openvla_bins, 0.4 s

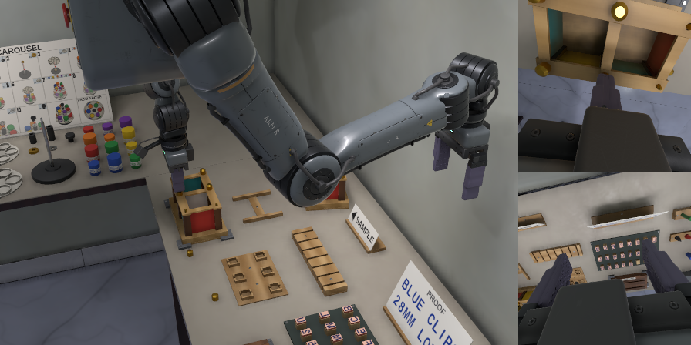R 370 10 1202, 3 84 54, 29 51 -81, 94. L -210 36 1659, 3 84 54, 29 51 -81, 0. Base. Camera 1035, -3 -84 -54

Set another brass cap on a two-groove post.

128 128 128 128 128 128 255 137 125 91 128 128 128 81 128 128 128
